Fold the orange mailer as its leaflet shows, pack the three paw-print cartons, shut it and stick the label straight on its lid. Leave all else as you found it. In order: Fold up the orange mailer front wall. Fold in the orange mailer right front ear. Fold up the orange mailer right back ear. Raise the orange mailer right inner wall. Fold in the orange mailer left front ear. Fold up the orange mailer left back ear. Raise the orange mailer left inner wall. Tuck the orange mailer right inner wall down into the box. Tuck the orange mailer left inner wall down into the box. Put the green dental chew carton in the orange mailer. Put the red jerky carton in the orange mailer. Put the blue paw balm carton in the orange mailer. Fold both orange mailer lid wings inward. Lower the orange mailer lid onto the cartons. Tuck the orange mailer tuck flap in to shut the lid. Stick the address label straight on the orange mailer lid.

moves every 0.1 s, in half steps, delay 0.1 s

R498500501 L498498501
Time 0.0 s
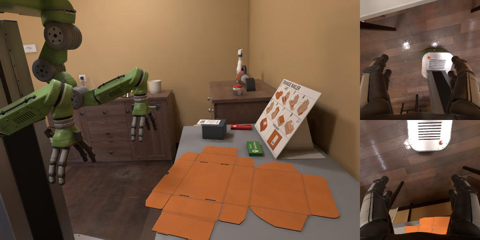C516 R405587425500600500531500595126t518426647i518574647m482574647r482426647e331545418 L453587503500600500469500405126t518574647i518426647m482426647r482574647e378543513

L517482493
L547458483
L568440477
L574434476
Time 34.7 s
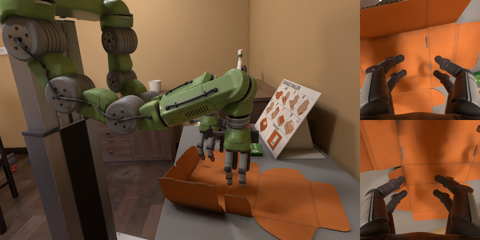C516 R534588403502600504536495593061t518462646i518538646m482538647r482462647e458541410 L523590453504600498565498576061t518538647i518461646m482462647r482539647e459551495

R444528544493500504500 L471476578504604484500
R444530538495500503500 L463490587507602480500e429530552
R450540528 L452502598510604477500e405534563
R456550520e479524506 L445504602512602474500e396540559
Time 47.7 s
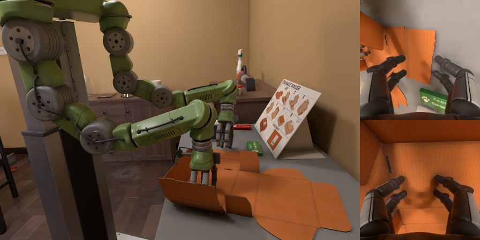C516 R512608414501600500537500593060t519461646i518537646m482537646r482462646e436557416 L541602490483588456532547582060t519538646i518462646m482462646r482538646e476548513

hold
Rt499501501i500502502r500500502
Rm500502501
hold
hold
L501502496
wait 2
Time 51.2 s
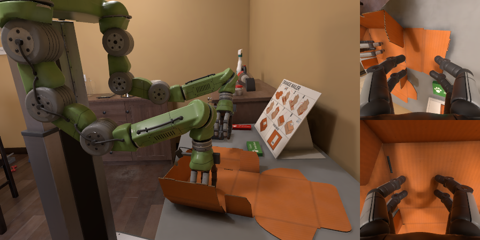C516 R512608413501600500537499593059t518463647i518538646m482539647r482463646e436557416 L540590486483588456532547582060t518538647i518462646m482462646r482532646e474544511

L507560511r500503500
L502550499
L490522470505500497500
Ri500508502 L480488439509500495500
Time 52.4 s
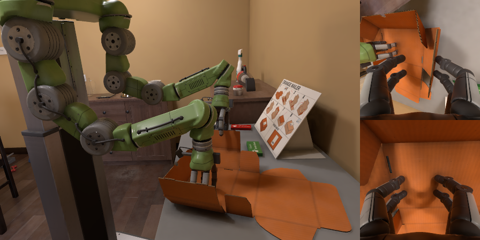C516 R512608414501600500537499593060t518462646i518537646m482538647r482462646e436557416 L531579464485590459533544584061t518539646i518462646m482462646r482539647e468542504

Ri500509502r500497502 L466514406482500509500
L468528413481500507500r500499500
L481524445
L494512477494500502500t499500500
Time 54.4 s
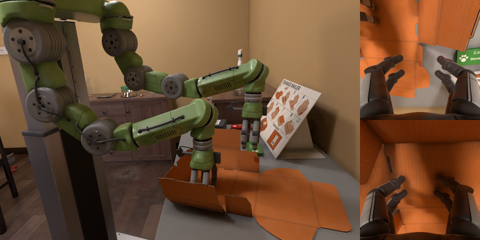C516 R512606414500600500536500593068t518462647i518546648m482538647r482459648e435557417 L557587448497600497537504593070t518543646i518457646m482457646r482543647e489536483

R488520540i500493499r500503499 L487540489
R495540518i500492498r500504498 L495542495499500498500
R499532504i500494499 L499530496
Ri500496500r500506500
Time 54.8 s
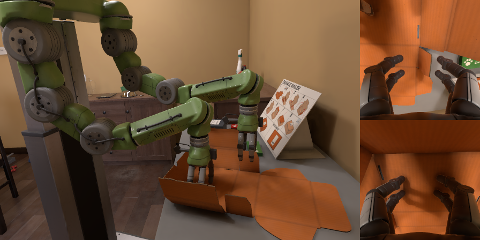C516 R511608421501600500537500593063t518462646i518541646m482538646r482456646e434558419 L555594446500600500536500593070t518543646i518457646m482457646r482543647e487538482

Rr500508500
R495530495i500496501r500510501 L501502498
Ri500495501r500511501
Rt500500501r500512501
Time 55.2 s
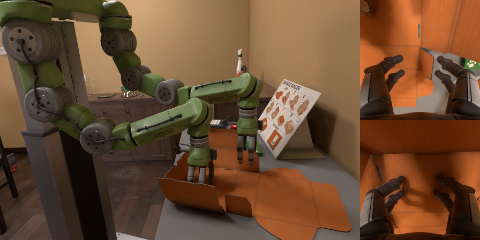C516 R511608421501600500537500593063t518462646i518541646m482538646r482456646e435558419 L555595446501600500536500593070t518543646i518457646m482457646r482543647e487539482

Ri500494501r500513501
Ri500493501r500514500
R495530497m500500501r500515500
Ri500492501r500516500
Rr500516500
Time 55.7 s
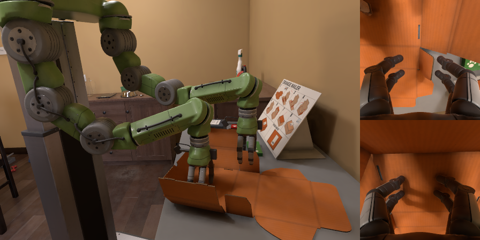C516 R511608421501600500537500593063t519462647i518540646m482538646r482459646e435558419 L555595446501600500536500593070t518543646i518457646m482457646r482543647e487539482

Ri500492501r500514500
Rr500514500
Ri500491501
hold
Ri500490501 L502504501
hold
Ri500489501m500501500 L502502499
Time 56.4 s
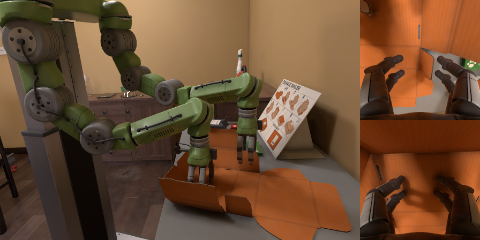C516 R511608421501600500537499593062t519462647i518540647m482538647r482461646e435558419 L555595446501600500536500593070t518543646i518457646m482457646r482543647e487539482

Rr500514500
Ri500489500 Li500515500m500514501r500484500
Li500511502r500486501
Ri500488500 Li500510502m500519497r500481497
Li500510501m500519495r500481495
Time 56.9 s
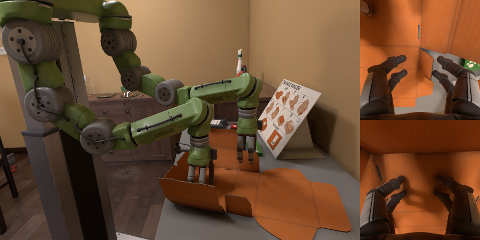C516 R511608421501600500537499593062t519462647i518540647m482538647r482462646e435558419 L555595446501600500536500593061t518543646i518466647m482466647r482533647e487539482

Li500512500m500519494r500481494
Ri500488500 Li500513500m500517494r500482493
Li500513499m500515494r500484493
Li500512498m500514494r500485494
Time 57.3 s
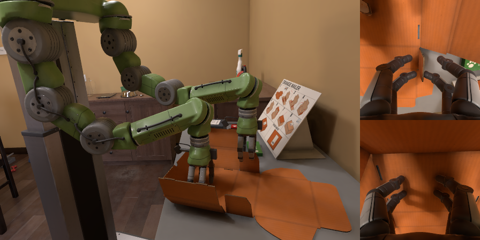C516 R511608421501600500537499593062t519462647i518539647m482538647r482462647e435558419 L555595446501600500536500593047t518543646i518480648m482491640r482509640e487539482

Ri500487500 Lm500513494r500486494
Rt499501500m500500499 Li500505499m500514494r500486493
Rt499501499
Ri500487499
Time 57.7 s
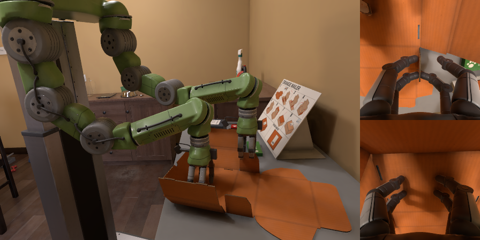C516 R511608421501600500537499593062t518462647i518539647m482538646r482461647e435558419 L555595446501600500536500593037t518543646i518490646m482493640r482507640e487539482

Rm500500501
Rt501500500i500486499 L494498502
Rr500514500 L481490507
L468486513
Ri500492500 L460488515
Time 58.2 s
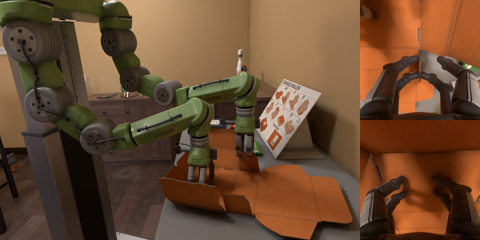C516 R511608421502600500537500593053t519463646i518531646m482539646r482463646e434558419 L551593447501600500536500593037t518543646i518490646m482493640r482507640e484540484

Ri500496501m500499500 L459494515
Ri500498501 L459500515
Rt500499500i500500501r500511500 L459506515
Rt499499500i500501501 L457512518
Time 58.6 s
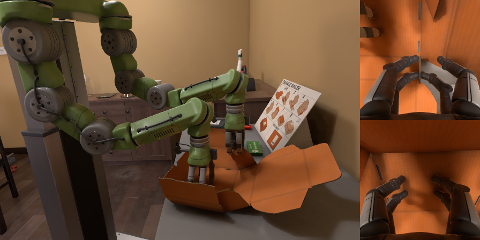C516 R511608421502600500537500593052t519463646i518531646m482539646r482464646e435558419 L544592450502600500536500593037t518543646i518490646m482493640r482507640e478543487

Rt499499501i500503502 L459520517
Ri500504502r500510501 L461526517
Rt500499501i500505502r500509501 L465532516
Rt500498501i500506502m500498501r500508501 L467538515
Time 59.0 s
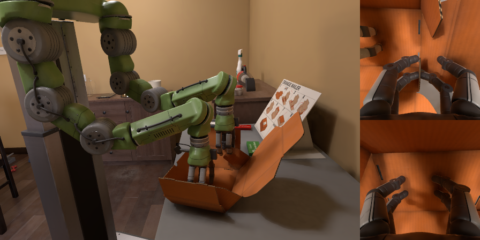C516 R511608420501600499537500593053t518463647i518531646m482539646r482465646e435558419 L535594454502600499536500593037t518543646i518490646m482493640r482506639e469548491

Ri500508502 L472544512
Ri500509502m500498501r500507501 L476550511
Ri500510501r500506500 L485544506
Rt500497500i500511502m500497500r500505500 L495530503
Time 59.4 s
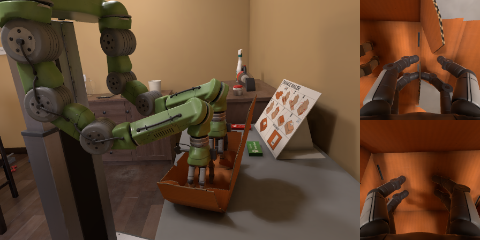C516 R511608420502600499537500593053t518463647i518532646m482539647r482465647e435558419 L530600456502600500536500593037t518543646i518490646m482493639r482507639e464551494

Ri500513502r500504500
Rt500496500i500513502
Ri500514501r500503500
Ri500515501
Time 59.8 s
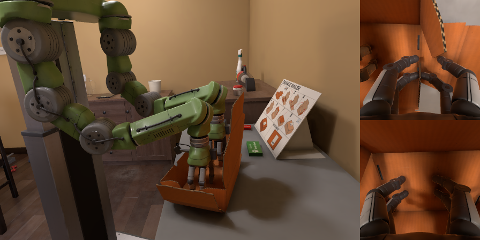C516 R511608420502600500537500593054t518463646i518533646m482539647r482465646e435558418 L529602456502600500536500593037t518543646i518490646m482493639r482507639e463552494

Ri500516501r500502500
Ri500515502m500497500r500501501
R494530500i500514502m500497500
Rr500501501
Rm500497500r500500501
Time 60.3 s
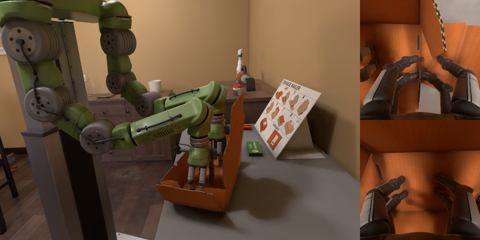C516 R511608420502600500537499593060t518462646i518538646m482538647r482465646e435558418 L529602456502600500536500593036t518543646i518490646m482493639r482507639e463552494

Rt500496501
R491504498r500499501
R487456497
R482410501499502496500t500501500m500501500r500498501
R472380512499502488500t500503499i500494499m500502500r500498500
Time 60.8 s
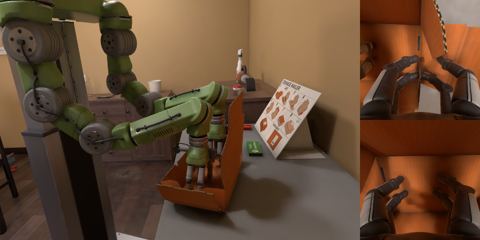C516 R509605420500600500537500593074t518459647i518548648m482536647r482464647e434557418 L530602456501600500536500593036t518543646i518490646m482493639r482507639e463552494

R449390526503500481500i500489499
R432408539505498472500
R424444558511496470500i500494499e399520502 Le502498499
R424486580520494474500
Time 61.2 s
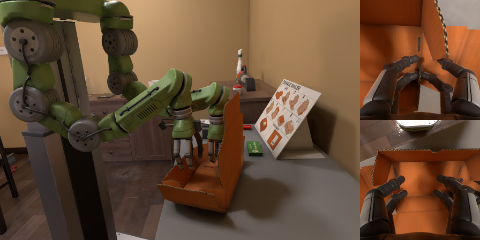C516 R499581426518598502536491593063t518462646i518540647m482537647r482462647e417556419 L530602456501600500536500593036t518543646i518490646m482493640r482507639e463552494

R427522598525494479500
R432542607528494480500
R441554597525494485500
R454560568520494490500
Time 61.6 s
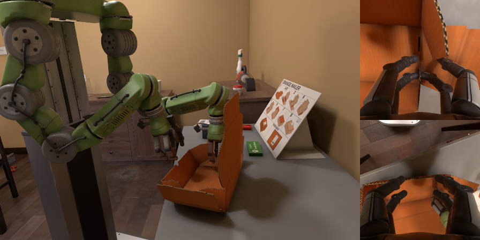C516 R487585444531593517530473592061t518462646i518538646m482538647r482462647e402564418 L530602456501600500536500593036t518543646i518490646m482493640r482507639e463552494

R471568537
R483574515
R504568501e480502493 Le504510499
R530552488
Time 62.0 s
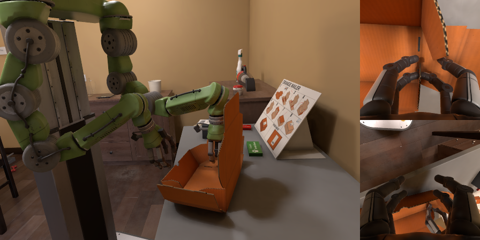C516 R480598454534590526527465590061t518462646i518538646m482538647r482462647e390567413 L530602456501600500536500593036t518543646i518490646m482493640r482507639e463552494

R545524482
R547496481
R541480483
R539474483
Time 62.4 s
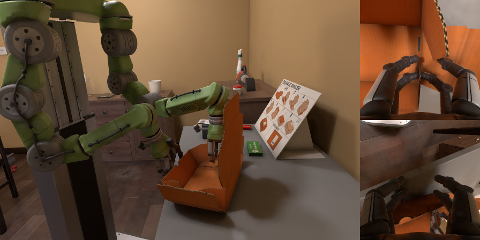C516 R488605451533591527527464589061t520461646i518538646m482538647r482462647e396567416 L530602456501600500536500593036t518542646i518490646m482493640r482507639e464553494

R545472484t498501500
R532488487t499501500
R521492492
R507496496499500498500r500500499
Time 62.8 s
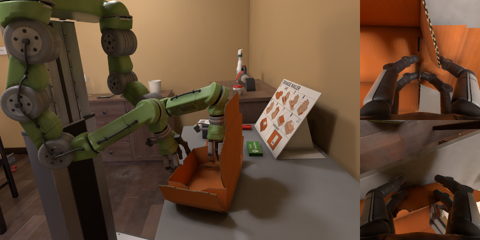C516 R495601448534590526527464589061t519462646i518538646m482538647r482462647e401567418 L530602456501600500536500593036t518543646i518490646m482493640r482507639e464553494

R500498500m500501500
hold
hold
L498504501
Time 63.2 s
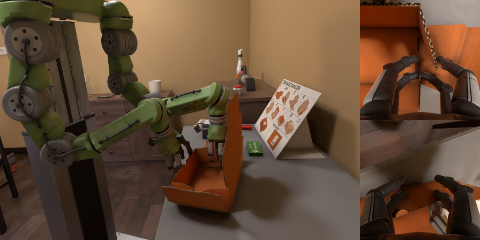C516 R496600447535590526526464589060t518462646i518538646m482537647r482461646e402567418 L530603456501600500536500593036t518543646i518490646m482493640r482507639e464553494

Rr500501500
R497498503
hold
Rm500501500
R498498501
hold
Rm500501500 Lt500494500
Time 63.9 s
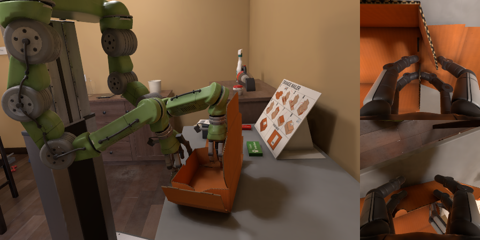C516 R496600448535590526526464589060t518462646i518538646m482538647r482462646e402567418 L530603456501600500536500593036t518543646i518490646m482493640r482507639e464553494

Lt500478500
Lt500477500
Lt500478499
Lt500478496
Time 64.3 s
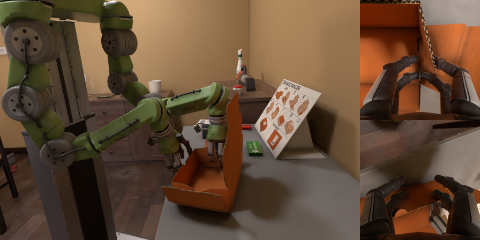C516 R496600448535590526526464589060t518462646i518538646m482538646r482462646e402567418 L530603456501600500536500593019t518525647i518490646m482493640r482507639e464553494

Lt500482496
hold
Lt500490497
hold
